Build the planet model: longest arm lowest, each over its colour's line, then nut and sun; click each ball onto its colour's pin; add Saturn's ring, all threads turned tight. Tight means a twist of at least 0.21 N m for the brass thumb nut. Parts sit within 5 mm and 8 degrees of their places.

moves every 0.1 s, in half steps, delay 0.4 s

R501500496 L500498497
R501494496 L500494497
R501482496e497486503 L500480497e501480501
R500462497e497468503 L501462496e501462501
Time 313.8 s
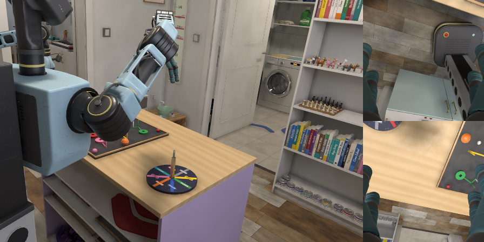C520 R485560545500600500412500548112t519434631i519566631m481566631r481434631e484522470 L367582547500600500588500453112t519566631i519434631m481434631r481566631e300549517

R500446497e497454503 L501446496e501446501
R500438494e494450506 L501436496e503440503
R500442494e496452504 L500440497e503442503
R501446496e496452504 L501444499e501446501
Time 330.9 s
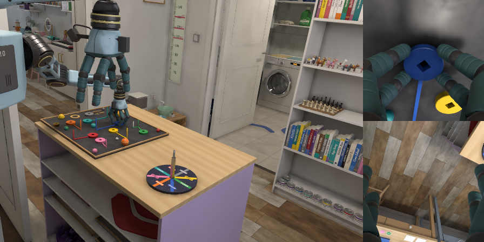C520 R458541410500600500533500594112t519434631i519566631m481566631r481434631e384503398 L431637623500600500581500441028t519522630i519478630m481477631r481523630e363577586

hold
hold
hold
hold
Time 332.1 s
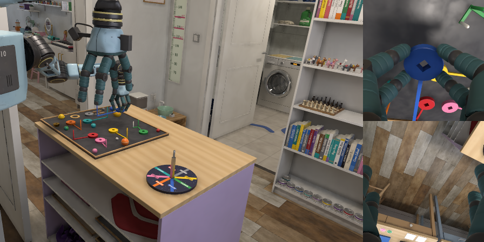C520 R463540404500600499533500594112t519434631i519566631m481566631r481434631e390503392 L435623618501600500581499441028t519522630i519478630m481477631r481523630e368573582

B519491501
hold
hold
hold
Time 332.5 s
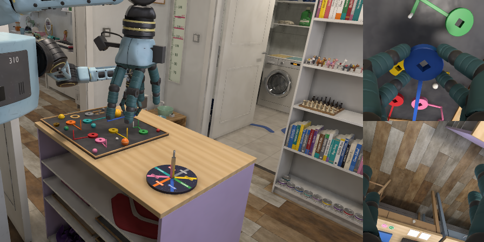C520 R480542389499600500533500594112t519434631i519566631m481566631r481434631e404503379 L451623603500600500581501442028t519522630i519478630m481477631r481523630e382573569

hold
hold
hold
hold
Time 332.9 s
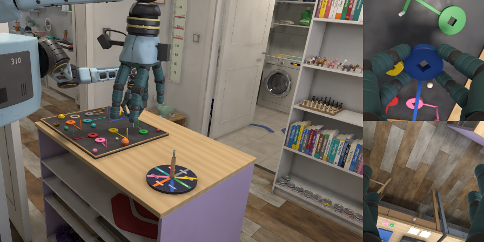C520 R479540390500600500533500595112t519434631i519566631m481566631r481434631e405503377 L450624603501600500581499442028t519522630i519478630m481477631r481523630e382573568

hold
hold
hold
hold
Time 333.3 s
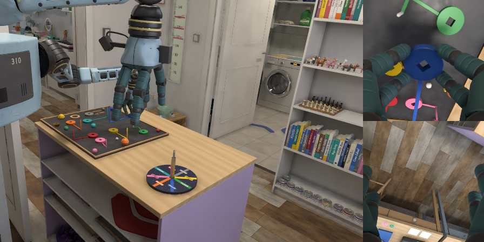C520 R480541389500600500533500595112t519434631i519566631m481566631r481434631e406503378 L451623602500600500581500442028t519522630i519478630m481477631r481523630e383573568

hold
L521490450500490500500
L543482402500480500500
L558474369500474500500
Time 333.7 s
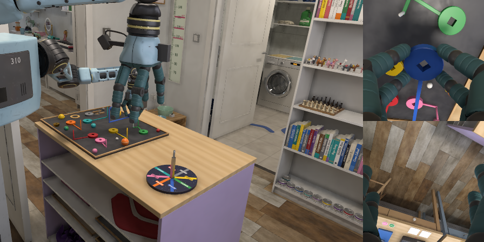C520 R480541389500600500533500595112t519434631i519566631m481566631r481434631e406503378 L451623603500600500581500442028t519522630i519478630m481477631r481523630e383573568

L562470362500474500500
L562466362497474500500e544492507
L561464364497472500500e555478512
L561462364497472500500
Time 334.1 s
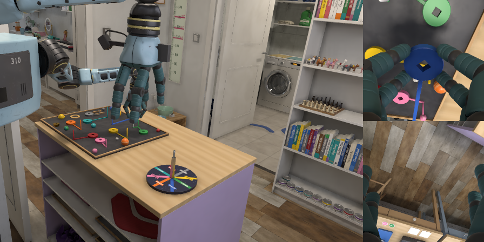C520 R480541389500600500533500595112t519434631i519566631m481566631r481434631e406503378 L458621589500600501586500450028t519522630i519478630m481477631r481523630e384574567

L561462364497472500500
L562464362497474500500
L561466366497474500500i501514496m501517495r501485496
L550474386499478499500i501514496m501517495r501485496
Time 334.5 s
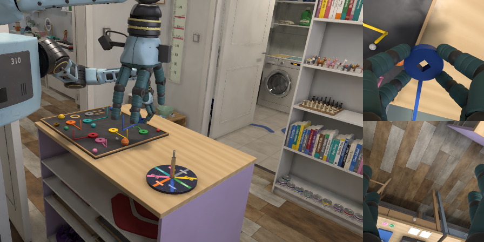C520 R480541389500600500533500595112t519434631i519566631m481566631r481434631e406503378 L469615565500600501594501465027t519522630i519478630m481477631r481523630e394572569

L539480409497482497500t499491498i501514496m501516495r501485496e569434498
L530484426496484499500i501514496m501516495r501484496e561442492
L530486432496484499500i501513495m501516494r501484495e558480481
L536488423499480499500i501513495m501516494r501484495e563540458
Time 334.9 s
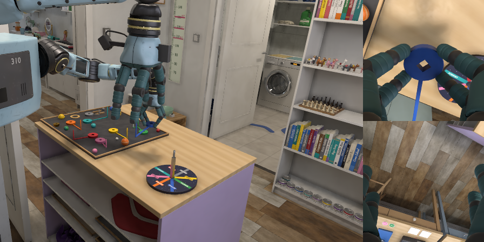C520 R480541389500600500533500595112t519434631i519566631m481566631r481434631e406503377 L481610541499600501598501480027t519522630i519478630m481477631r481523630e410562569

L546490405499480499500i501513496m501516495r501484495
L552494383499478499500i501513496m501516495r501484495e588578413
L559500368499476499500i501513496m501516495r501484495e591560399
L562508362499474499500i501513496m501516495r501484495
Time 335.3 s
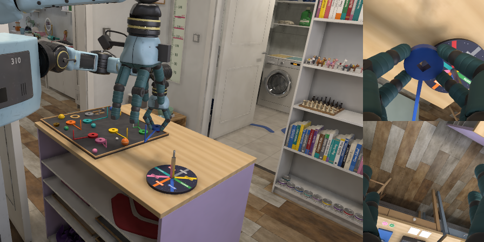C520 R480541389500600500533500595112t519434631i519566631m481566631r481434631e406503378 L486608528499600499600500491027t519522630i519479630m481477630r481523631e421558566

L562520362499474499500i501513496m501516495r501484495
L550522389500478497500i501513496m501516495r501484495
L528512435i501513496m501516495r501484495
Li501513496m501516495r501484495
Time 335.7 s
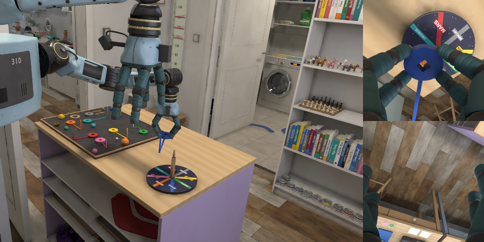C520 R480541389500600500533500595112t519434631i519566631m481566631r481434631e406503377 L497608505499600499600501506027t519522630i519478630m481477631r481523631e436571549

Li501513496m501516495r501484495
Li501513496m501516495r501484495
Li501513496m501516495r501484495
L499500499i501513496m501516495r501484495
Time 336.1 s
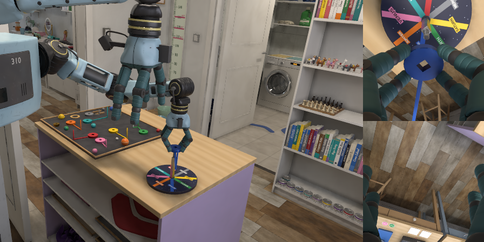C520 R480541389500600500533500595112t519434631i519566631m481566631r481434631e406503377 L504611491499600499599501515027t519522630i519478630m481477631r481523631e444574536

Li501513496m501516495r501484495
L497502511i501513496m501516495r501484495
L495506534501498499500i501513496m501516495r501484495e492486528
L493518544i501513496m501516495r501484495e486486537
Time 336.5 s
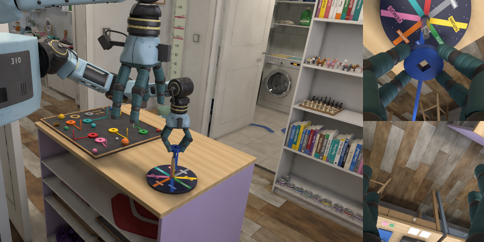C520 R480541389500600500533500595112t519434631i519566631m481566631r481434631e406503377 L504611491500600499599500515027t519522630i519478630m481477631r481523631e444574536

L495532534i501513496m501516495r501484495
L496544516i501513496m501516495r501484495
L497550503i501513496m501516495r501484495
L499552499i501513496m501516495r501484495
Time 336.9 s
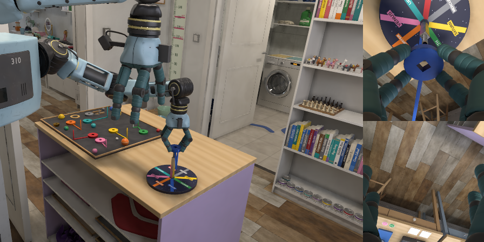C520 R480541389500600500533500595112t519434631i519566631m481566631r481434631e406503377 L504613495500600499599500516027t519522630i519478630m481477631r481523631e442572540

L499552499i502513496m501516495r501484495
L497556500i502513496m502516495r502484495
L496566499i502513496m502516495r502484495
L499564499i502513496m502516495r502484495
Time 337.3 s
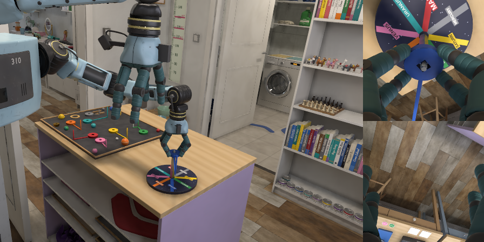C520 R480541389500600500533500595112t519434631i519566631m481566631r481434631e406503377 L504622497500600499599500516027t519522630i519478630m481477631r481523631e440574541

L499556499i502513496m502516495r502484495
L497536500i502513496m502516495r502484495
L496518499i502513496m502517495r502484495
Li502513496m502517495r502484495
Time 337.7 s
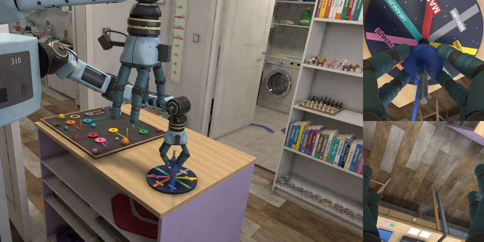C520 R480541389500600500533500595112t519434631i519566631m481566631r481434631e406503378 L504633498500600499599500516028t519522630i519478630m481477631r481523631e439577540

Li502513496m502517494r502484495
Li502513496m502517494r502484495
Li502513496m502517494r502484495
Lt500495499i501507499m501509498r501492498
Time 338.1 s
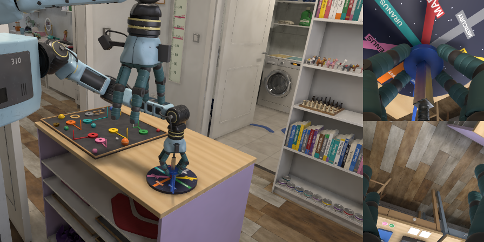C520 R480541389500600500533500595112t519434631i519566631m481566631r481434631e406503377 L504638498500600499599500516028t519522630i519478630m481477631r481523631e439578539

Lt500499500i500499500m500499500r500499500
Lt500502500i500498500m500498500r500502500
Lt500504500i500496500m500496500r500504500
Lt500507500i500494500m500494500r500507500
Lt500508500i500493500m500494500r500507500
Lt500505500m500496500r500504500
hold
L499480499
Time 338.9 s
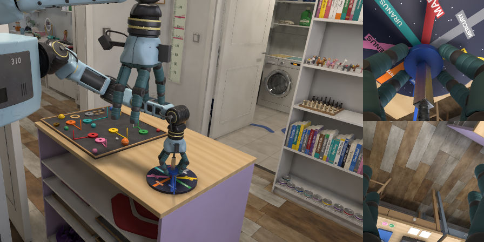C520 R480541389500600500533500595112t519434631i519566631m481566631r481434631e406503377 L504638498500600499599500516036t519526631i519474631m481473631r481527631e439578539

L499450499
L499420499
L496408499
L497404500
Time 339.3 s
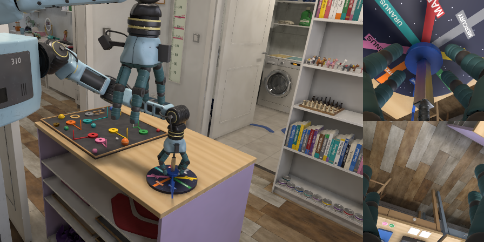C520 R480541389500600500533500595112t519434631i519566631m481566631r481434631e406503377 L504637498500600499599500516046t519531630i519469631m481469631r481531631e439578539

L497406500
L499422499
L497454497
hold
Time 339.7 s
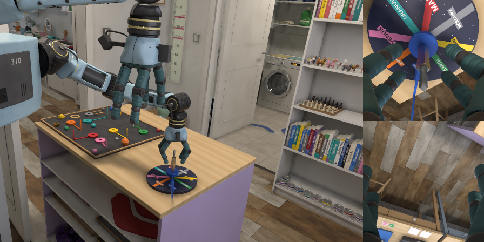C520 R480541389500600500533500595112t519434631i519566631m481566631r481434631e406503377 L504622498501600499599499516046t519531630i519469631m481469631r481531631e440574542

hold
hold
hold
hold
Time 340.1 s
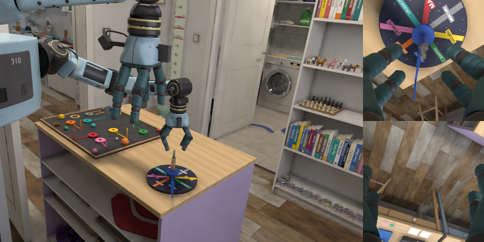C520 R480541389500600500533500595112t519434631i519566631m481566631r481434631e406503378 L504612497501600499599500516046t519531630i519469631m481469631r481531631e442571542

hold
Le506476508
Le509458517
Le510446521
Le510450515
Le510450513
Le507462507
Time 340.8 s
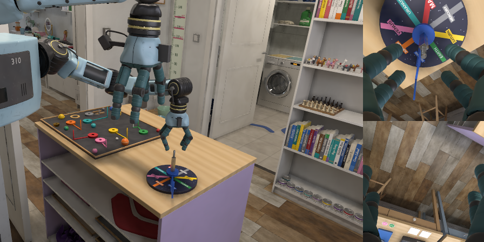C520 R480541389500600500533500595112t519434631i519566631m481566631r481434631e406503377 L504612497500600499599500516046t519531630i519469631m481469631r481531631e442567544

hold
L497498500
hold
hold
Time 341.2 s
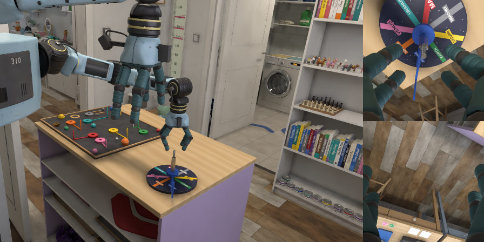C520 R480541389500600500533500595112t519434631i519566631m481566631r481434631e406503377 L504613497501600500599499516046t519531630i519469631m481469631r481531631e444559546

L475492546500482500500
L450488594500462500500
L432486627500450500500
L424490632500448500500
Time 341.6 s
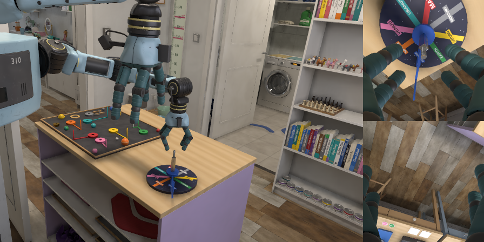C520 R480541389500600500533500595112t519434631i519566631m481566631r481434631e406503377 L504613498500600499599500516046t519531630i519469631m481469631r481531631e444558547

L422492631500448500500
L421496627501446501500
L417500625500446503500
L415502624500446503500e397426537
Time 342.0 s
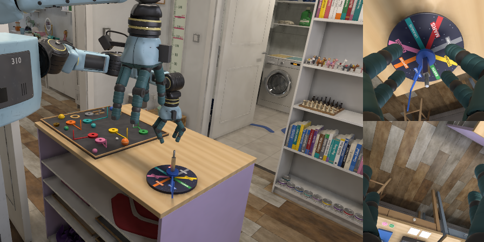C520 R480541389500600500533500595112t519434631i519566631m481566631r481434631e406503377 L494611517501600499591499541046t519531630i519469631m481469631r481531631e430551562

L412504624500446503500e397432525
L409508621501444501500e403440514
L407510618501444501500
L404512616500446503500
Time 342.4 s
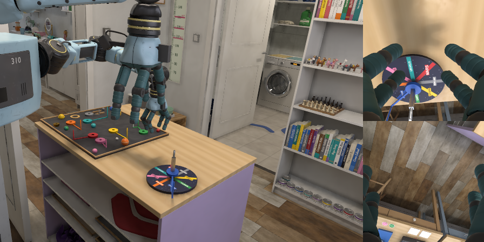C520 R480541389500600500533500595112t519434631i519566631m481566631r481434631e406503377 L480611540501600499572499569046t519531630i519469631m481469631r481531631e411537572

L402514611499446501500
L399516609500446500500
L397516606501446501500e433474488
L392516604501446501500
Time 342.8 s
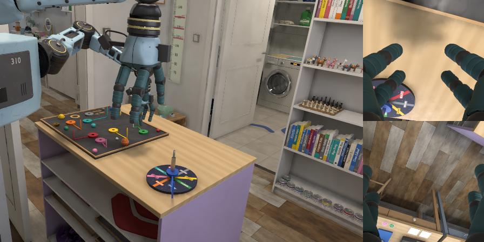C520 R480541389500600500533500595112t519434631i519566631m481566631r481434631e406503378 L461614565501600499541500591046t519531630i519469631m481469631r481531631e394526573

L391518603501446501500
L389520599501446501500
L387520596501446501500e455500489
L384518593501446501500e456508491
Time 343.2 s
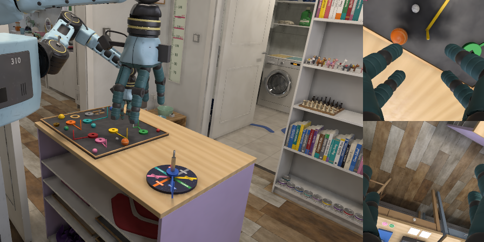C520 R480541389500600500533500595112t519434631i519566631m481566631r481434631e406503378 L445617582501600499511501599046t519531630i519469631m481469631r481531631e381520571

L384518590501446501500e460512492
L381518588501446501500e465516493
L378516585501446501500e466522495
L375516582501446501500e467528496
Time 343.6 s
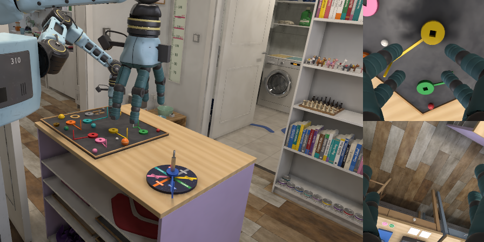C520 R480541389500600500533500595112t519434631i519566631m481566631r481434631e406503378 L425621600501600499477501597046t519531630i519469631m481469631r481531631e372519569

L375514579501448501500e472534497
L379512572501450501500e477538500
L416506549501466501500
L459502522
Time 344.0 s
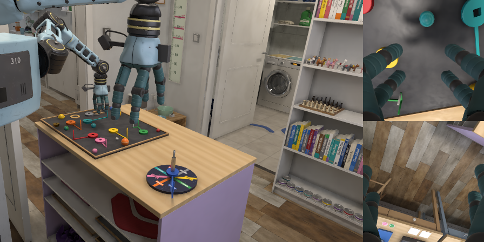C520 R480541389500600500533500595112t519434631i519566631m481566631r481434631e406503378 L403624616501600499445501584046t519531630i519469631m481469631r481531631e365523568

hold
hold
hold
hold
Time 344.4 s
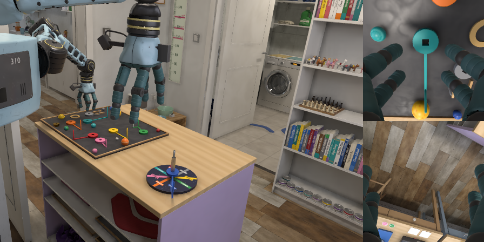C520 R480541389500600500533500595112t519434631i519566631m481566631r481434631e406504378 L387626626501600500428501569046t519531630i519469631m481469631r481531631e361529567

hold
hold
hold
hold
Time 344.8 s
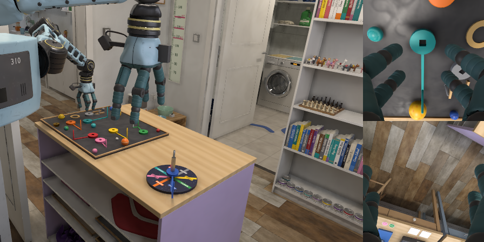C520 R480541389500600500533500595112t519434631i519566631m481566631r481434631e406504378 L387626626500600500428500569046t519531630i519469631m481469631r481531631e362528568

L499498501
hold
hold
L499500499
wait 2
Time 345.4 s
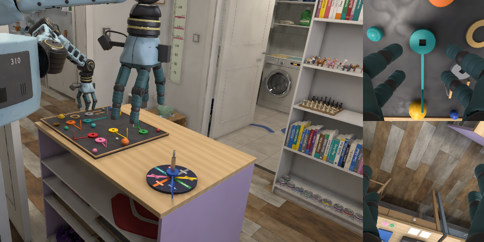C520 R480541389500600500533500595112t519434631i519566631m481566631r481434631e406504378 L387626627500600500428500569046t519531630i519469631m481469631r481531631e362529568

L499538499
L500578497
L500600497500498500500
L501590499
L500562497
L499534499
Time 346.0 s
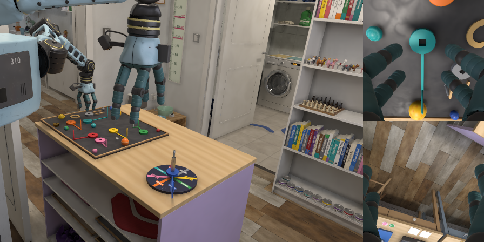C520 R480541389500600500533500595112t519434631i519566631m481566631r481434631e406504378 L387630627500600500428500569046t519531630i519469631m481469631r481531631e363533569

L497514497
Lt500495500i500505500m500506500r500495500
Lt500489501i500511501m500511501r500489501
Lt500489501
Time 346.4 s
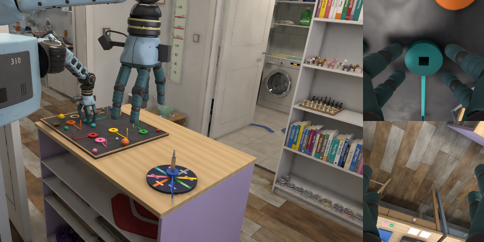C520 R480541389500600500533500595112t519434631i519566631m481566631r481434631e406504378 L388645627500600500427501568046t519531630i519469631m481469631r481531631e366541571

Lt500498500i500503500m500505500r500496500
Lt500494498i500510497m500513497r500490497
Lt500490496i500517494m500517494r500483494
L497502500t500489496i500518494m500518494r500482494
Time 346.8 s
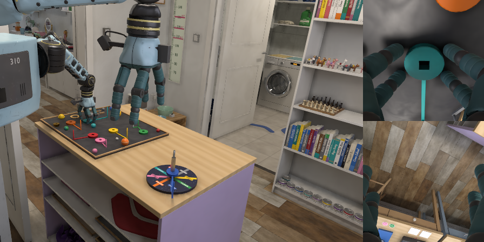C520 R480541388500600500533500595112t519434631i519566631m481566631r481434631e406504378 L388645626500600500427500568035t519525631i519474631m481471631r481526631e367541571

L497466500m500516495e489476494
L499424499e479446488
L499390499
L499386496t499492498
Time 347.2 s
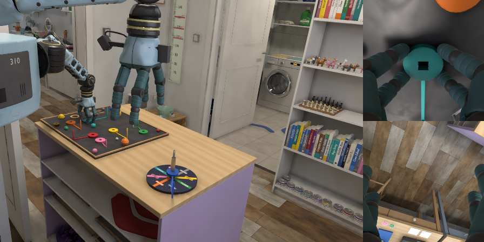C520 R480541389500600500533500595112t519434631i519566631m481566631r481434631e406504378 L388645626500600500427500568028t519522630i519477630m481477630r481523630e366542571

L497420497
L499460499
hold
hold
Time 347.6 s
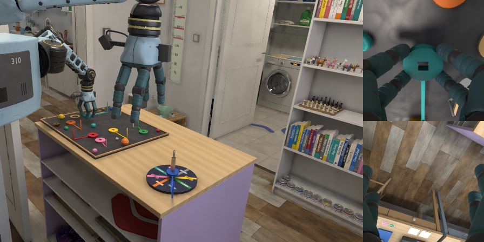C520 R480541389500600500533500595112t519434631i519566631m481566631r481434631e406504378 L388632627500600500427500568028t519521630i519478630m481477630r481522630e363530569

hold
hold
hold
hold
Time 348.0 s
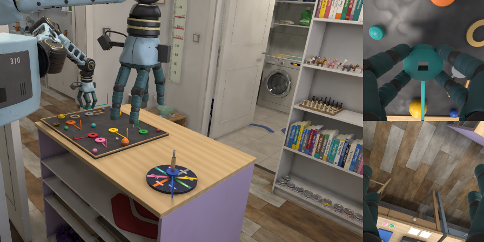C520 R480541389500600500533500595112t519434631i519566631m481566631r481434631e406504378 L388625627500600500427500568028t519522630i519478630m481477630r481522630e362527568

hold
L496500499
L496500499
hold
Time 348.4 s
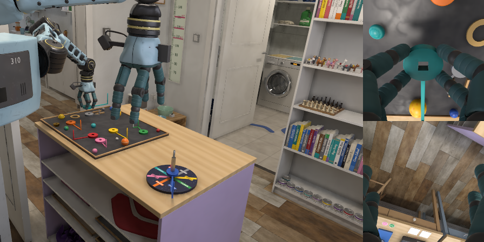C520 R480541389500600500533500595112t519434631i519566631m481566631r481434631e406504378 L388625626500600500427500568028t519522630i519478630m481477630r481522630e362527568

hold
L537494477500536500500
L574490452500570500500e506482497
L598486437500594500500
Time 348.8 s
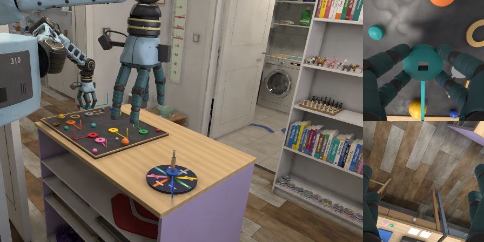C520 R480541389500600500533500595112t519434631i519566631m481566631r481434631e406504378 L387625626500600500427500568028t519522630i519478630m481477630r481522630e362527568

L602482432500598500500
L601480431499600499500
L598480428499598499500e516492504
L595478425499598499500e517496505
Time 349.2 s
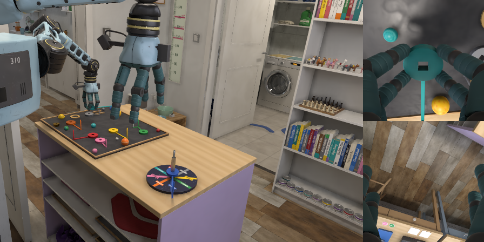C520 R480541389500600500533500595112t519434631i519566631m481566631r481434631e406504378 L398624620500600500454500589028t519522630i519478630m481477630r481522630e363525567

L594476424499598499500e518498507
L592476423499598499500e527500510
L591476421499598499500e528504511
L590476420499598499500e533506512
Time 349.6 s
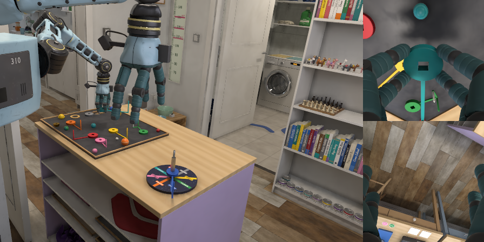C520 R480541389500600500533500595112t519434631i519566631m481566631r481434631e406503378 L417620607500600500516500599028t519522630i519478630m481477630r481522630e367522568

L588474418499598499500e537510514
L585474416499598499500e540512514
L582476413499598499500e545514514
L582476410499598499500e550520515
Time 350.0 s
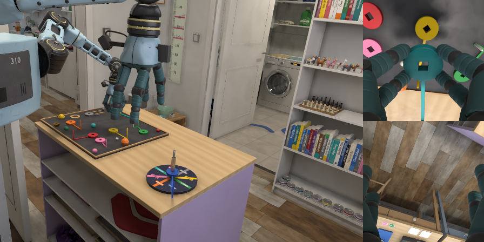C520 R480541389500600500533500595112t519434631i519566631m481566631r481434631e406503378 L436615591500600500576500565028t519522630i519478630m481477630r481522630e372522570

L581478409499598499500e558524515
L580480407499598499500e562528513
L575482406500598497500e569530509
L572484403500598497500e575536506
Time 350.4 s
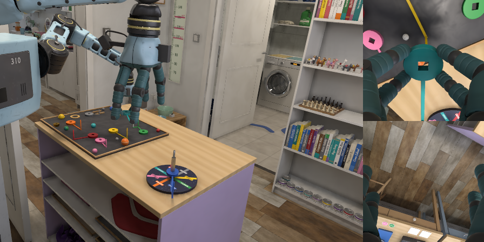C520 R480541389500600500533500595112t519434631i519566631m481566631r481434631e406503378 L452611575500600500600500508028t519522630i519478630m481477630r481522630e380524572

L571484402500600500500
L571486399500600500500
L570490397500598500500
L568494396499598499500
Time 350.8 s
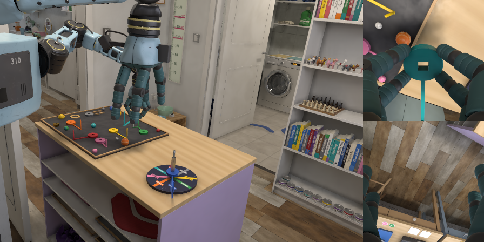C520 R480541389500600500533500595112t519434631i519566631m481566631r481434631e406503378 L464608560500600500589500455028t519522630i519478630m481477630r481522630e392530574

L565498393499598499500
L562502390499598499500
L561506389499598499500
L560510388500598497500
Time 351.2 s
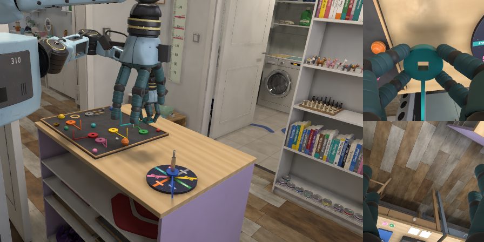C520 R480541389500600500533500595112t519434631i519566631m481566631r481434631e406503377 L478606542500600501545501411028t519522630i519478630m481477630r481522630e409537573

L558514386500598497500
L555518383501598499500
L550520389501594499500e583534421
L533516423501564499500
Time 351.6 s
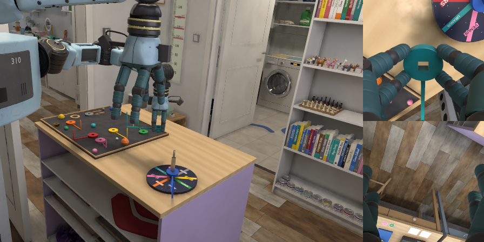C520 R480541389500600500533500595112t519434631i519566631m481566631r481434631e406503377 L490608522500600500485500401028t519522630i519478630m481477630r481522630e426547565

L514506463500532497500
hold
hold
hold
